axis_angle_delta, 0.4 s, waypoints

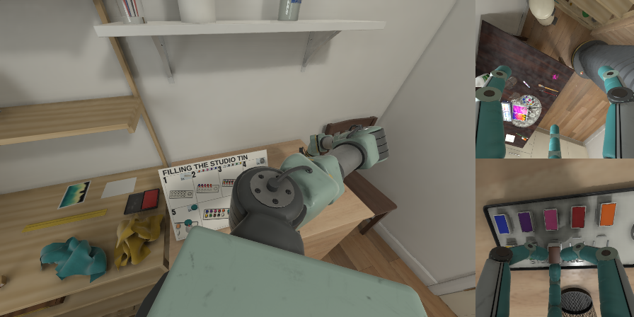R -122 -733 24, 9 -3 -99, -98 15 -10, 19, tips 0 -19 132, 16 9 132, -12 7 130. L 398 389 466, 0 0 -100, 0 -100 0, 142, tips 0 82 147, 71 -41 147, -71 -41 147. Base. Head -74 42. Camera 44 -82 683, 20 -71 -67, -96 -27 0

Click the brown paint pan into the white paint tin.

right position: 0.0 0.0 -0.1; gripper: 0.4; thumb: 0.0 0.5 -0.1; index: -0.5 -0.5 -0.3; middle: 0.3 -0.2 -0.1
left position: 0.0 0.0 0.0; rotation: -0.40 -0.91 -0.09 0.1
base: 0.0 0.0 0.0
